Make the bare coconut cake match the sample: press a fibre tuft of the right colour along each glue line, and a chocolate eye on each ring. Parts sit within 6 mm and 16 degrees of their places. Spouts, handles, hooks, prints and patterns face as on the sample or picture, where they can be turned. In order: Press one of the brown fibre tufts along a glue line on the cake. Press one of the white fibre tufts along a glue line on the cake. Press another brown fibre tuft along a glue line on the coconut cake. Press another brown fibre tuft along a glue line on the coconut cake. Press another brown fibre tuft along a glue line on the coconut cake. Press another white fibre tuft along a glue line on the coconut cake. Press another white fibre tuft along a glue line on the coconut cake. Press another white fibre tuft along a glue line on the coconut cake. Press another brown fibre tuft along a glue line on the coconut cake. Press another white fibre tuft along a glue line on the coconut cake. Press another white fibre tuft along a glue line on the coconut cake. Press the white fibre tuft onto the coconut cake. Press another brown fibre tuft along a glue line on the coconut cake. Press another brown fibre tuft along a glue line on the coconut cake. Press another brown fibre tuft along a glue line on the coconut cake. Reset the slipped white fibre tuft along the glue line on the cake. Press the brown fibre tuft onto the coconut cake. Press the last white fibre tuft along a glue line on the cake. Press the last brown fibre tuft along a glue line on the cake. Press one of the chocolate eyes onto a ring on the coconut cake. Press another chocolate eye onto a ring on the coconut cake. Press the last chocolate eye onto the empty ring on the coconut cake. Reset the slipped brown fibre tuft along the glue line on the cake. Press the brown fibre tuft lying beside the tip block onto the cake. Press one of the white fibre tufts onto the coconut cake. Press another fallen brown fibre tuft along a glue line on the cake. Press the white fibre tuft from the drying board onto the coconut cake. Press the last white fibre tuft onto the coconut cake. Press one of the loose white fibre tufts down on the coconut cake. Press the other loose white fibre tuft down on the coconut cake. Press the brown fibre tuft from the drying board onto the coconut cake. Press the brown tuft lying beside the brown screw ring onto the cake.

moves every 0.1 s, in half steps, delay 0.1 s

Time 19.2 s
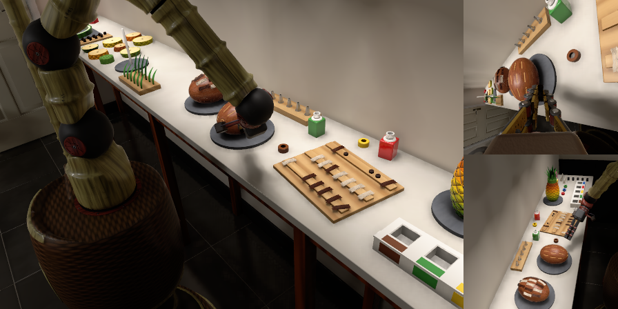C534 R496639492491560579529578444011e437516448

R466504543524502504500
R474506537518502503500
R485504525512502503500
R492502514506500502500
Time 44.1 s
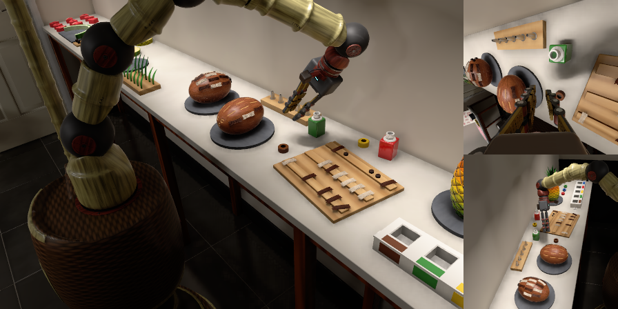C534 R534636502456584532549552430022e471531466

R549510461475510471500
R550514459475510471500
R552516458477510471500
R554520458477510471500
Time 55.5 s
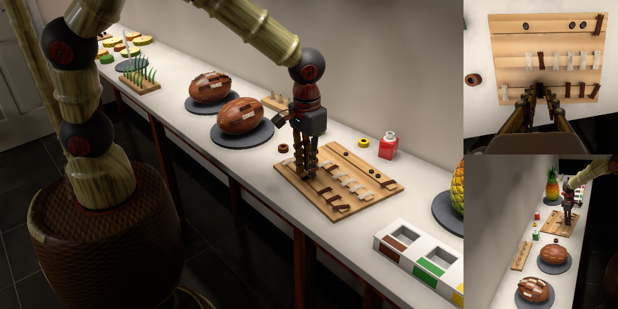C534 R534653453501600499547498412022e450519454

R498508501
R498502499
hold
R498498501
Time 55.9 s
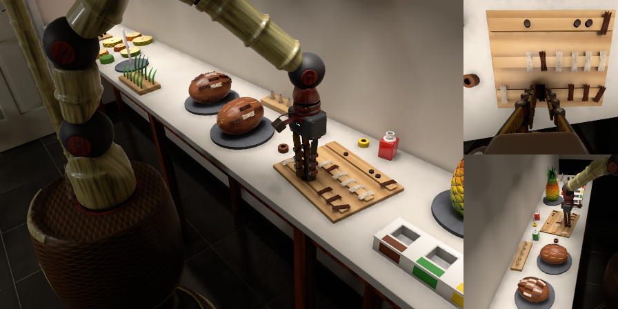C534 R534654453501600499547498412022e451520454

hold
R498498501500500500487
hold
hold
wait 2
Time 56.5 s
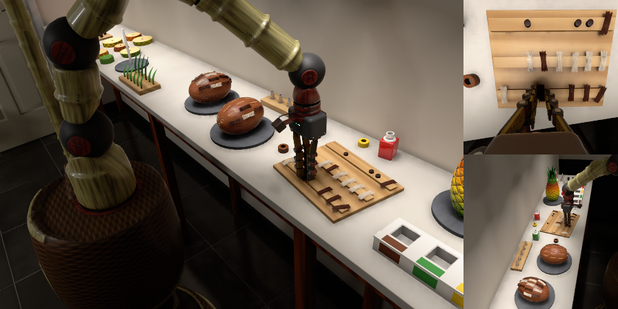C534 R534654453500600499547499412012e451520454

hold
R498494499
R498486499500500500497
R496476501
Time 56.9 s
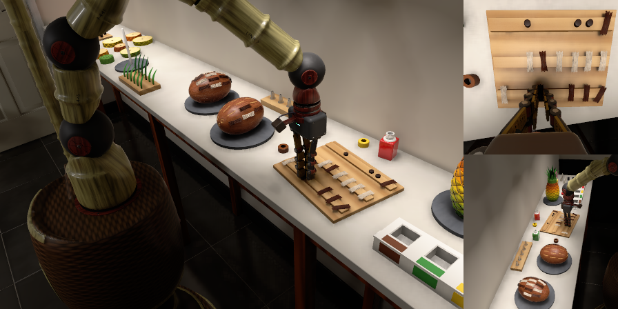C534 R534653453500600499547499412011e451519454

R486462513504500499500
R472452528509500498500
R453450544515500498500
R439452559521500497500
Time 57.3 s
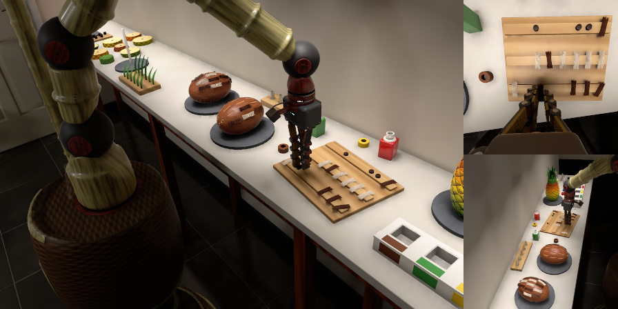C534 R530646457502600503547502412011e445516454

R430456569526502496500
R425460573528502497500
R423466575532500498500
R422470577533500498500
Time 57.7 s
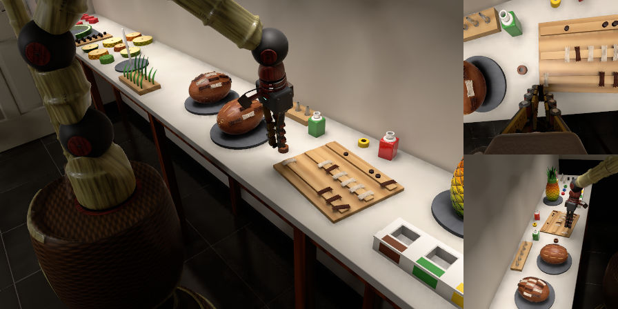C534 R515637472505598521546517413011e428510455

R422472577534502496500
R422474577534502496500
R422478579532500498500
R425482582530500497500
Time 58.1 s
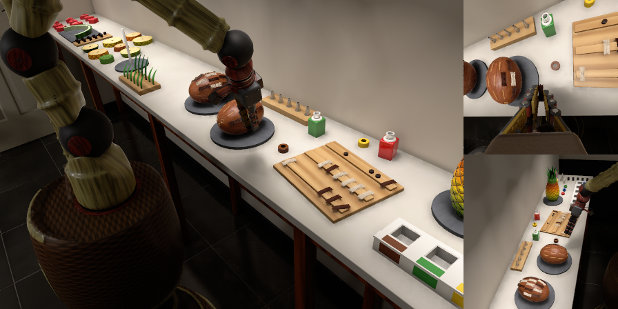C534 R497632491509588546546537420011e407507455

R434488578527500499500
R443496570523500500500
R461504554515498500500
R478508536510498501500
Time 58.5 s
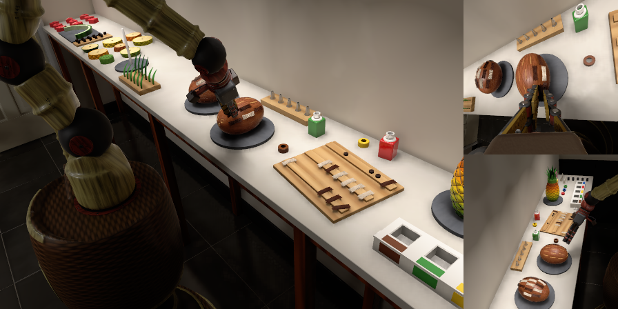C534 R485631507510581558547548426011e398508455

R491508518
R496506507504500501500
hold
hold
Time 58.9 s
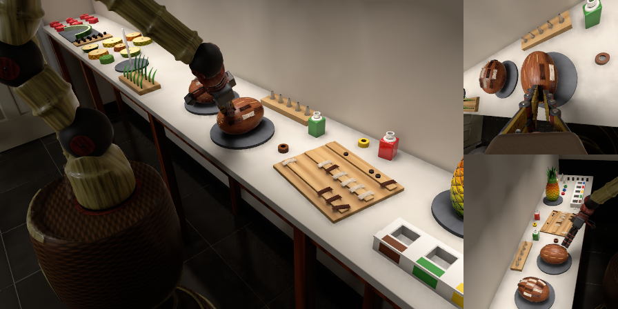C534 R484633510510579561547550427011e400509455

hold
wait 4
R501498496
hold
hold
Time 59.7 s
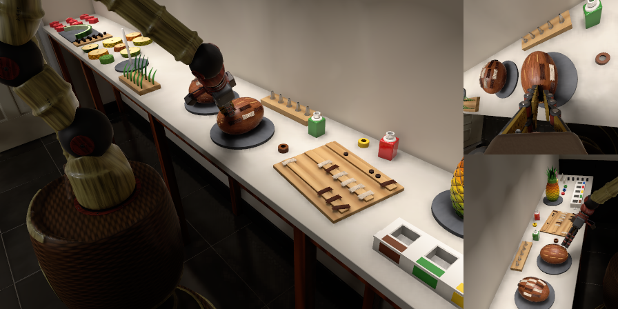C534 R484633509510579561547550427011e400509455

hold
R501504502
R506510508500498500500
R506510508
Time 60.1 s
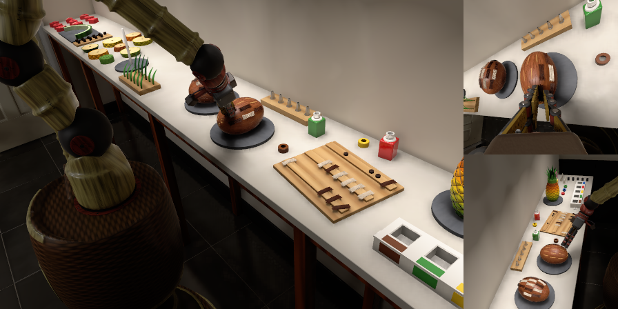C534 R484634510510579561547550427011e401509455

R503506503
R498500499501500498500
hold
R499496498
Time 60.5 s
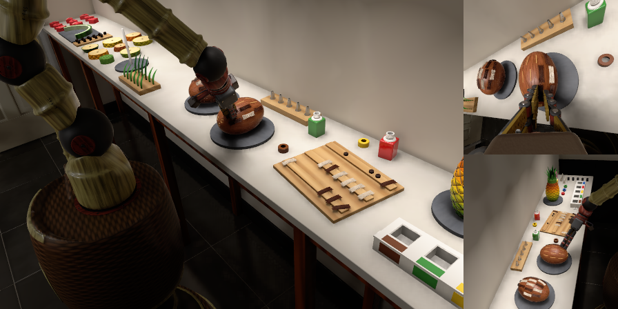C534 R485635511509579561548550428011e403509455

hold
hold
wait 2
R498498499
Re516494502
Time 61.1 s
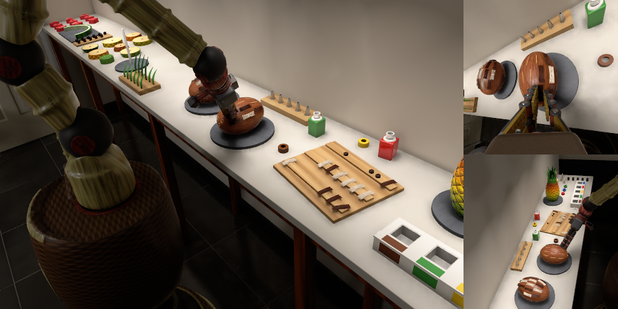C534 R485635511510579561548550428011e403509455

hold
hold
R499498498
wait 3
R498498499
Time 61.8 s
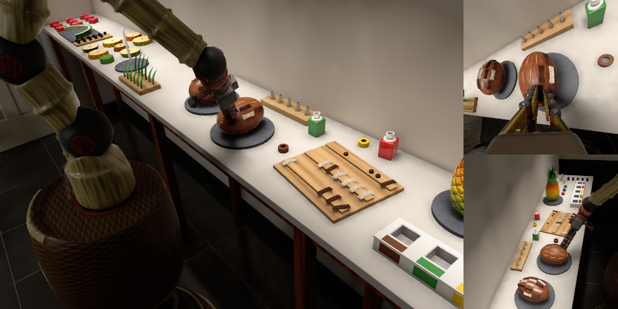C534 R485635511510579561548550428011e404509456

hold
hold
R499498498
hold
hold
hold
R499498498500500500507
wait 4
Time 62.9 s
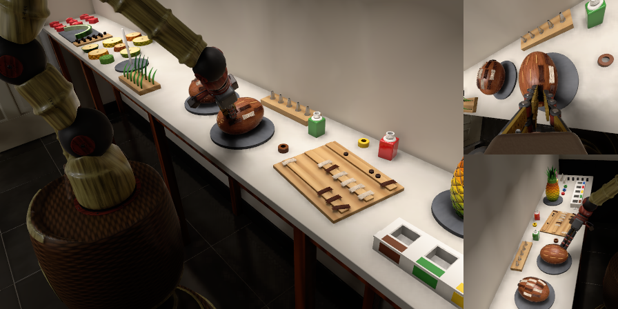C534 R485635511510579561548550428014e404509455

hold
R500496500
hold
hold
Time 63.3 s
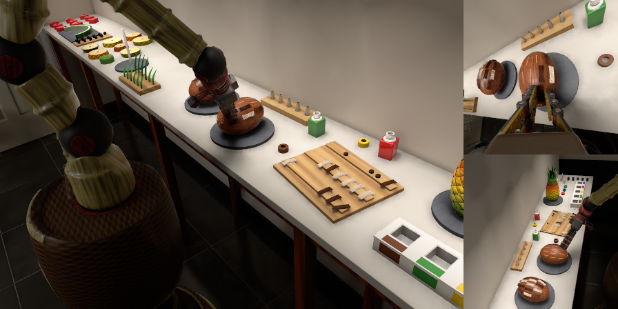C534 R485635511510579561548550428018e404509456

hold
R498488491
R498480483
R506476470498500501500
R516478461494500500504
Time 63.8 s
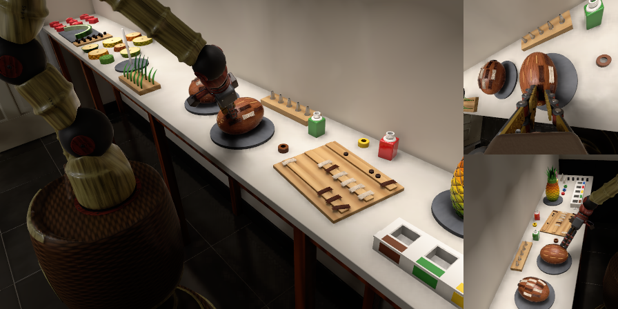C534 R485633510510579561548550428018e402508455

R536486448491500502500
R549492438489500501500
R561498431487500503500
R569500427485500502500
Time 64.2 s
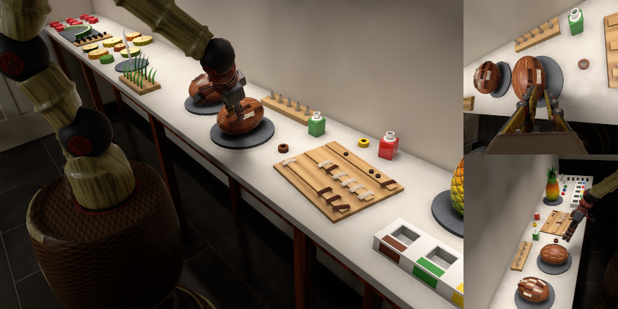C534 R494630497509583555547546424021e408507455

R573504426483502502500
R573506428481502501500
R572506430479500501500
R572508430479502501500
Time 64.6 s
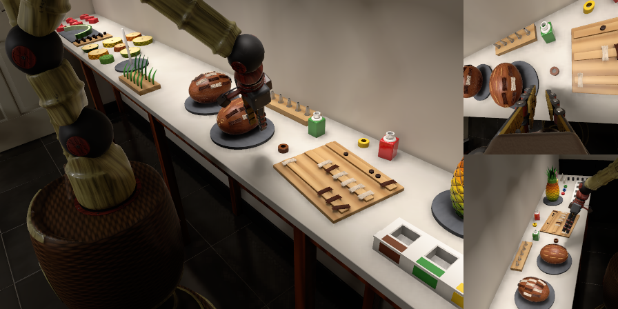C534 R508631484507588546546538420022e418508454

R574510430479502501500
R574510430477502500500
R573512432477502502500
R573512434479502503500
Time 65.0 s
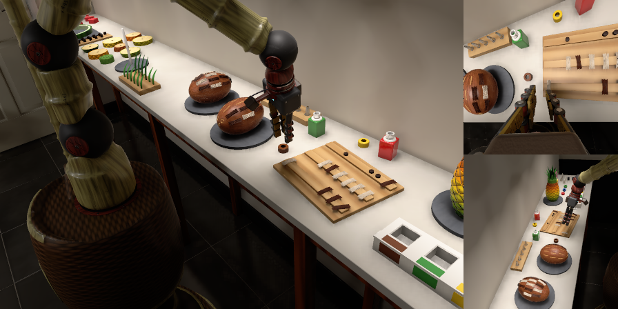C534 R524634468506594532545527415022e432511452

R573514434479502501500
R575516435479500501500
R573516434479500501500
R573520434479502501500
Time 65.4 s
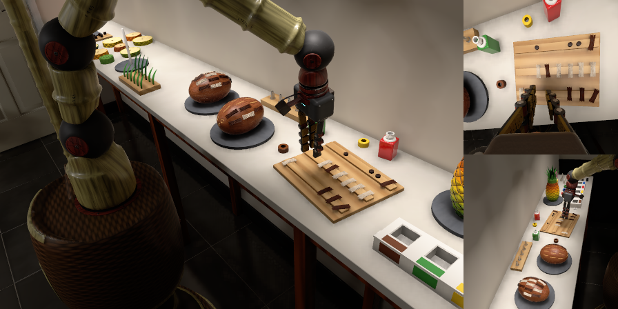C534 R542638452503599516544513411022e451518449

R572520436482502499500
R570524438482500499500
R563526442484500500500
R554528450488502499500
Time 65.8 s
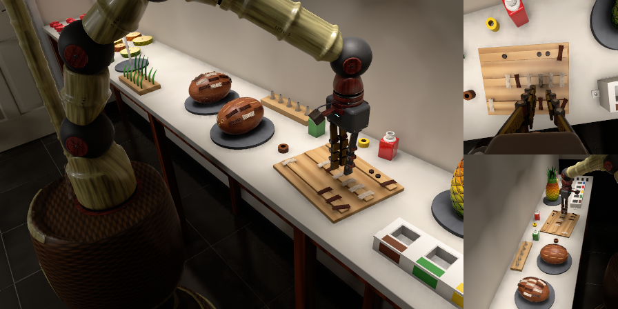C534 R558644438501600503543502410022e465527446

R538526466492500498500
R520520480494500498500
R508512492
R502506499
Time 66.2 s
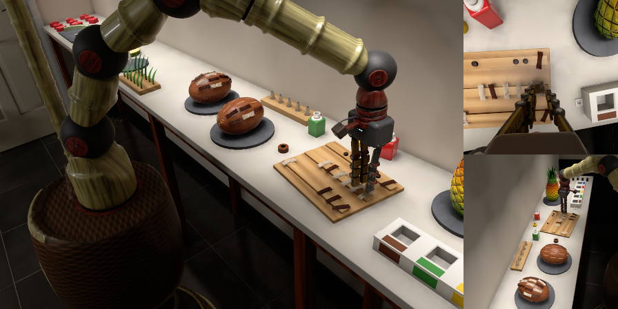C534 R565649431501600498543498410022e471532444

hold
R498498501498500499500
hold
hold
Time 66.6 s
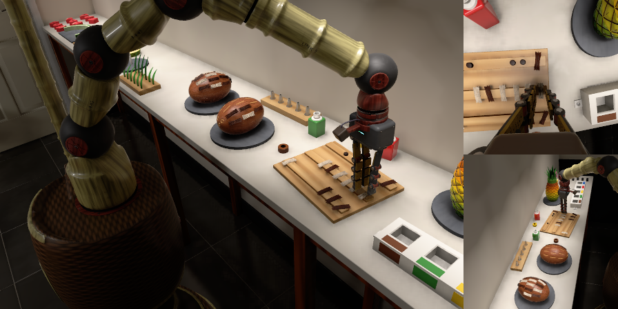C534 R565650430501600497543497410022e471533445

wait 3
R495496503
hold
hold
R498496501
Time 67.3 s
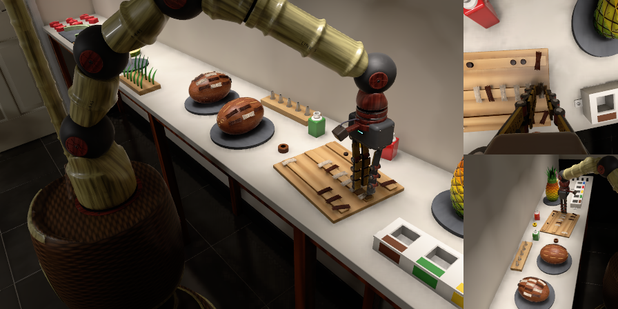C534 R565650431501600497543497410022e471532445

hold
R498502501
R496514499501502498500
R496518499
R496514499500502500500
R498506499
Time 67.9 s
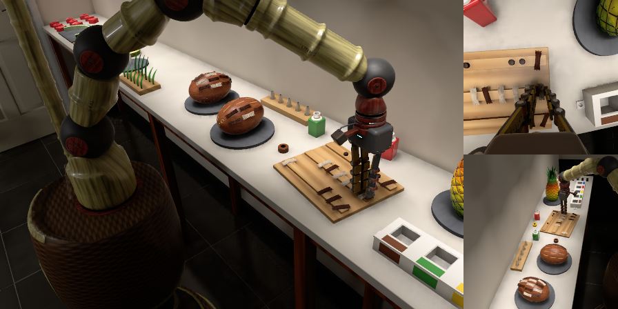C534 R565653431502600498542497409022e472533445

hold
hold
R498498501500500500494
R498496501
hold
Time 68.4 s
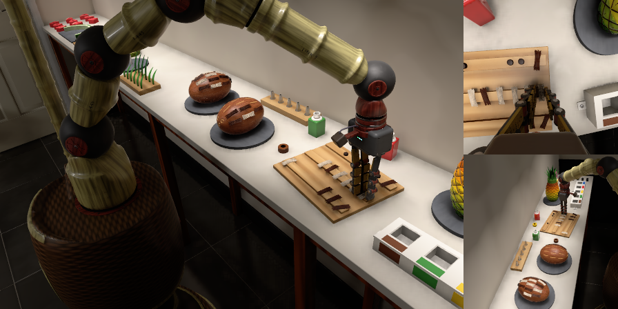C534 R565654430501600498542498409022e473534444

hold
hold
hold
hold
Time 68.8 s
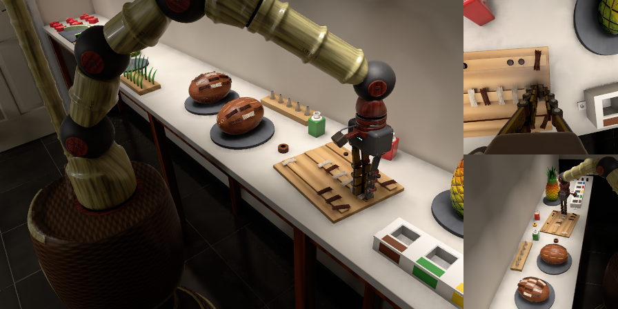C534 R565654431501600498542497409016e472534445

hold
R498496499500500500493
hold
hold
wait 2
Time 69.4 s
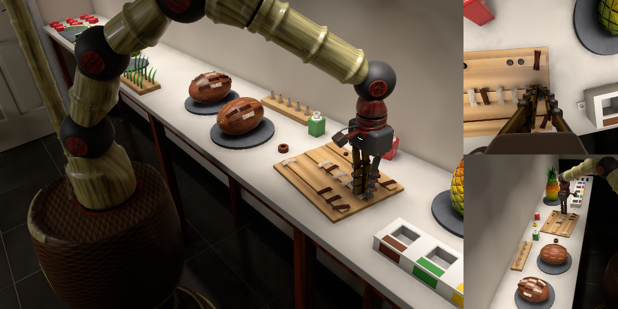C534 R565654430501600498542498409014e473534444

hold
R498490501
R498480501
R491470510
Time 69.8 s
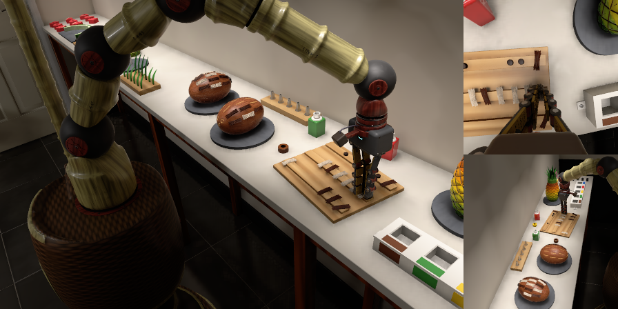C534 R565653430501600498542497409011e472533445

R481460526501498502500
R469456548502496507500
R460458566504496509500
R452464581505494512500
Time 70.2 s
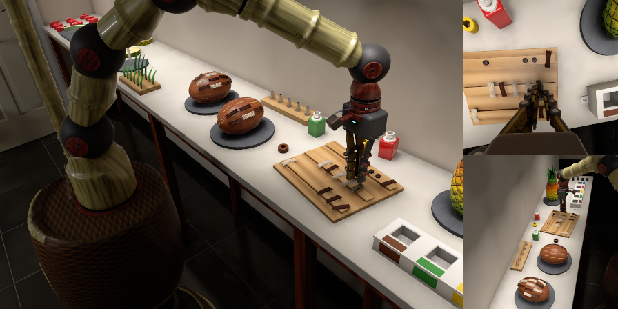C534 R561645438498600499543500410011e468530447

R448464588505492512500
R445468593507492514500
R445470593508492517500
R445472593508492517500
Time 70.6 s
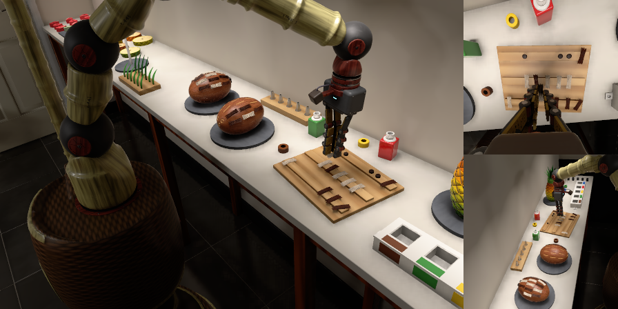C534 R548638459487599503548509413011e462524456

R446472595508492517500
R444476597510490519500
R442478596510490519500
R442480594510490519500
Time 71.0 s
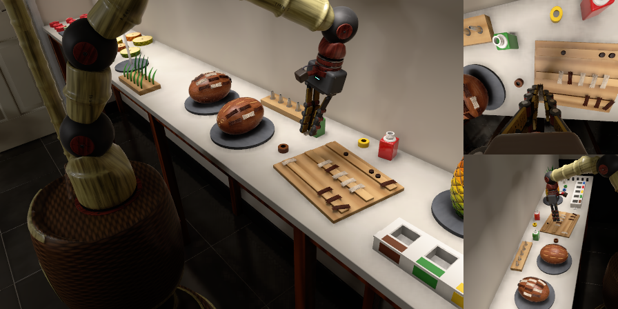C534 R537633480475597507553520417011e459522463

R442480594510490517500
R442482596510492517500
R442482596508492517500
R442486594508492517500
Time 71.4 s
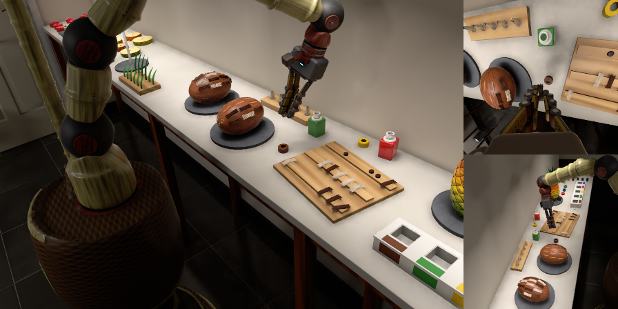C534 R525629501463592510555531422011e457521470

R440488594509492515500
R442492588507494514500
R444496578507496512500
R455504563506496510500
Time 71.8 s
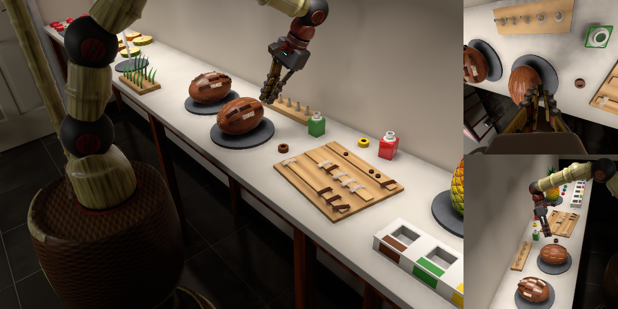C534 R514628518455588512555538426011e456522476

R467508541505498505500
R478510521503498503500
R488506507
R494502500501500502500
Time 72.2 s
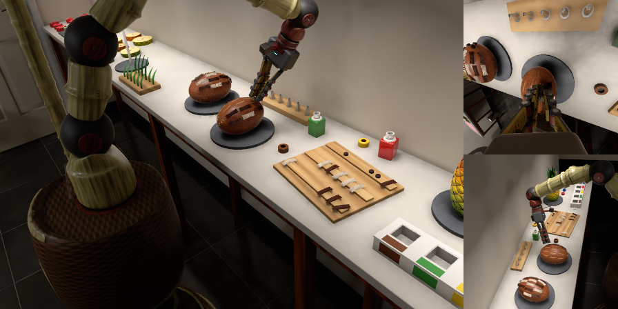C534 R508630527451587512556542428011e455523480

hold
R499498498
hold
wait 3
R500498494
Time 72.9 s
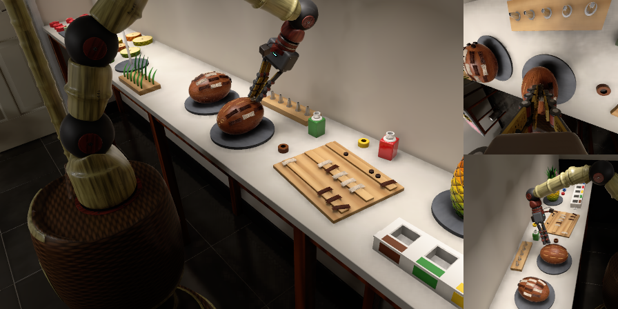C534 R507631527451586513555542428011e456523480

hold
hold
hold
R495502495500502500500
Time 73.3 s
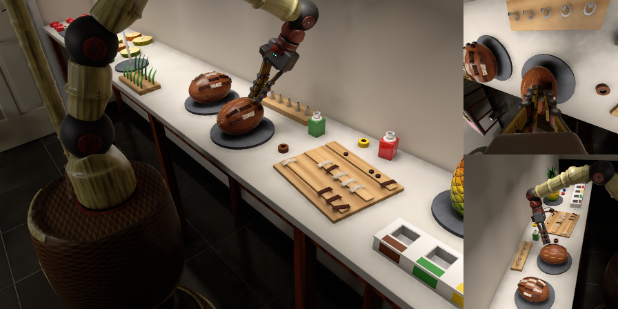C534 R508631526451586513555542428011e456523480

R491508494
R491510496502502499500
R494506498
R497500497500500500500
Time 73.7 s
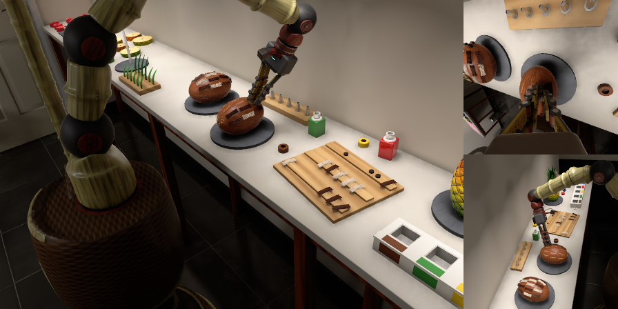C534 R506633526451586514554543428011e455523479

hold
hold
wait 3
R497498497
R497500497
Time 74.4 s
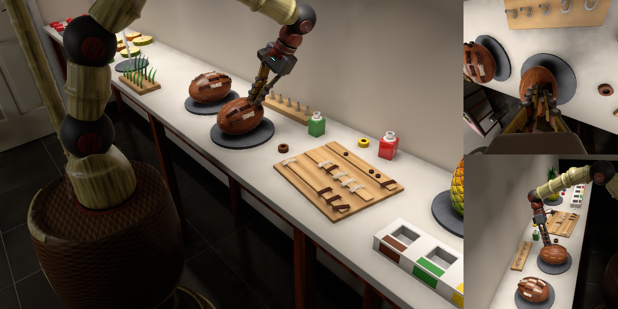C534 R506633526451586514554543428011e455523479

hold
hold
R499496498
hold
hold
hold
R499498498500500500507
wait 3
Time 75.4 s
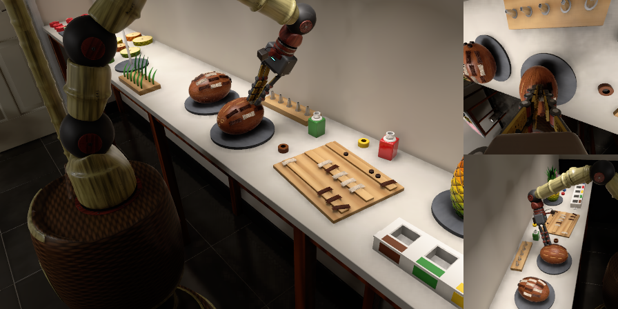C534 R506633526451586514554543428011e455523479

hold
hold
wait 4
R503488497
R510478492
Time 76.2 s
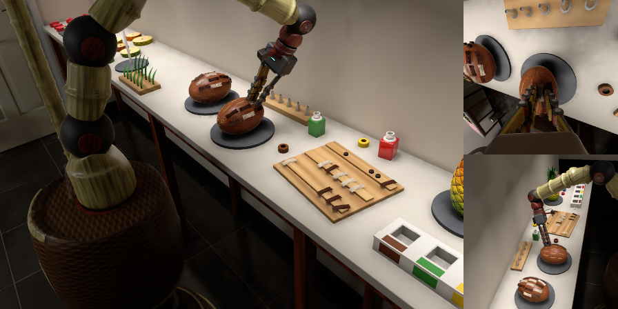C534 R506633526451586514554543428018e455523479

R520472480499502496500
R524474465496504491504
R527486443495506486500
R528500423492510483500
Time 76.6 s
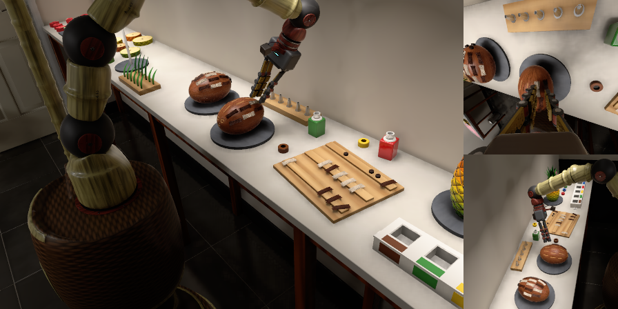C534 R511628521455588513555539426018e453520475

R528512410489512479500
R527520404486512474500
R526526401485514471500
R523530403485514469500
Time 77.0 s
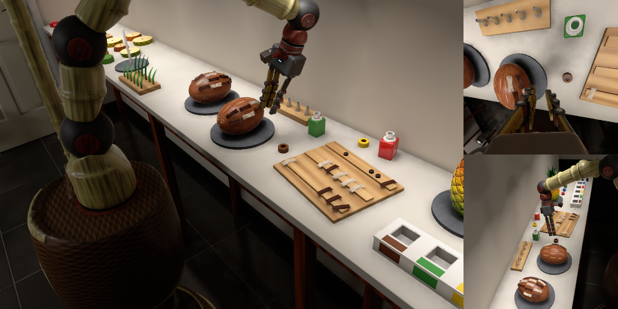C534 R517632501472595509553523418022e446516468

R521536404485514469500
R520542408487514472500
R519544418488512476500
R516544432489510480500
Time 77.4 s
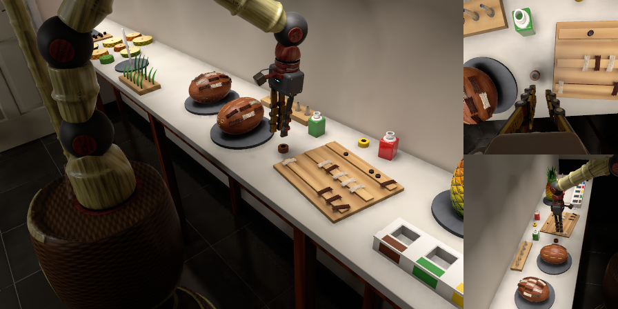C534 R522641481492600502547505412022e441514462

R510540453491506485500
R505530474494504490500
R501518490
R499508498
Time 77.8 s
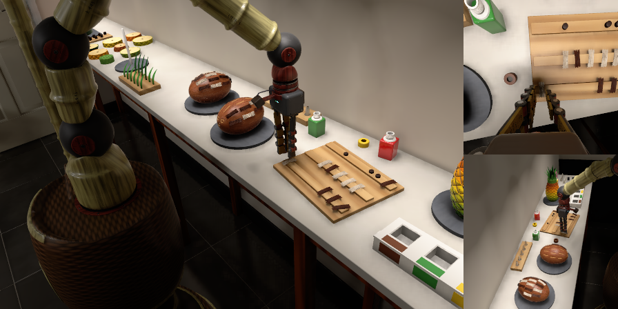C534 R524649472501600497543497410022e441515461

hold
R498498499
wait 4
R499496502
hold
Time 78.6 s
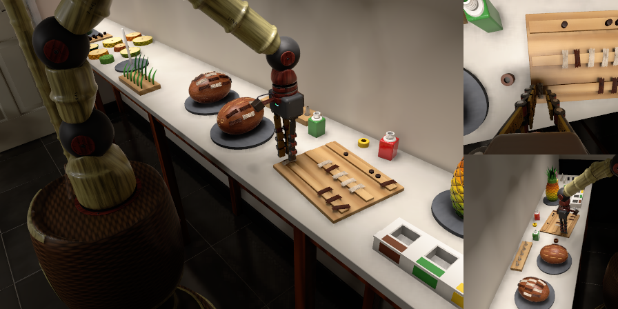C534 R524650472502600497543496410022e442515461

hold
hold
R496508499500502500500
R496518499500504500500
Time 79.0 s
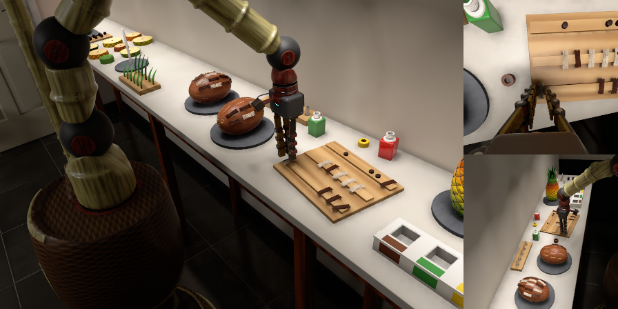C534 R524650472501600497543496410022e442515462

R496518499
R498510499501502498500
R498504499
hold
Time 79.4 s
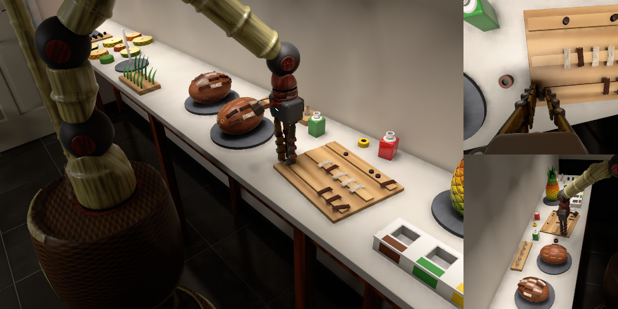C534 R524654472502600497541496409022e443517462

hold
hold
R498498499500500500487
hold
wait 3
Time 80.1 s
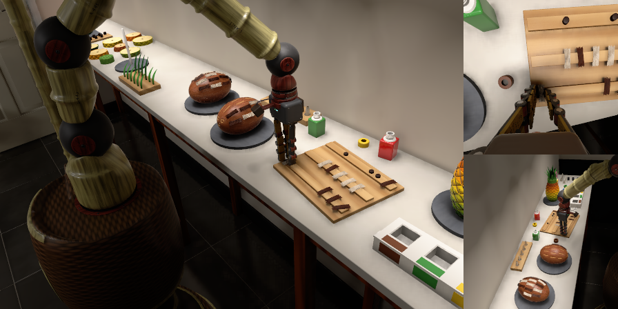C534 R524654472502600497541496409021e443517462

hold
hold
hold
R498494499500500500497
R498486499
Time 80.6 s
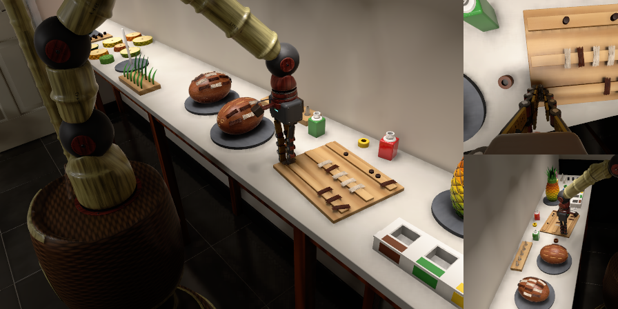C534 R524654472502600497541496409011e443517462

R498476501
R491462512502498501500
R481448524504496501500
R469442541506494502500
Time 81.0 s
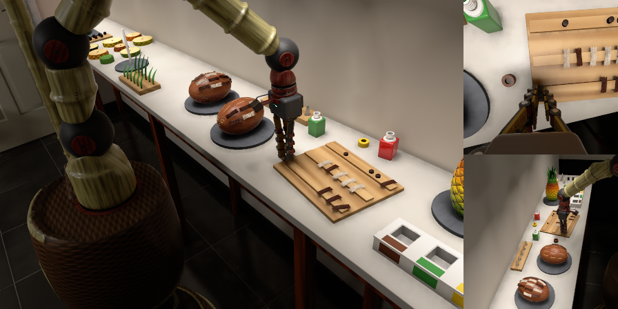C534 R523648474502600498542497409011e438514462

R460442560508494502500
R452444572507492504500
R448446579509490504500
R446450581511490505500
